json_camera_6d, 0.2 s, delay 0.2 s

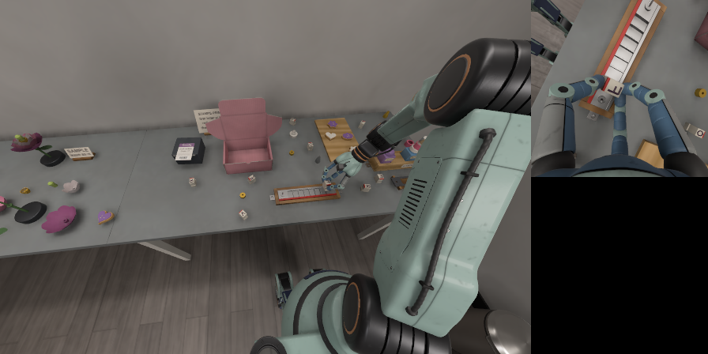R 254 15 727, -49 58 66, -13 -79 60, 18, tips 0 -32 147, 7 6 147, -7 5 147. Base. Head -6 57. Camera 700, 0 -54 -84
{"arm": {"position": [0.254, 0.015, 0.727], "rotation": [-0.864, -0.206, -0.459, -0.130, -0.789, 0.600], "gripper": 0.018, "thumb": [0.000, -0.032, 0.147], "index": [0.007, 0.006, 0.147], "middle": [-0.007, 0.005, 0.147]}, "base": [0.000, 0.000, 0.000], "head": [-0.098, 1.002]}

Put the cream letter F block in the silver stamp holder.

{"arm": {"position": [0.253, 0.017, 0.728], "rotation": [-0.853, -0.138, -0.504, -0.127, -0.881, 0.456], "gripper": 0.003, "thumb": [0.000, -0.023, 0.145], "index": [0.004, 0.000, 0.145], "middle": [-0.005, 0.000, 0.144]}, "base": [0.000, 0.000, 0.000], "head": [-0.097, 1.002]}
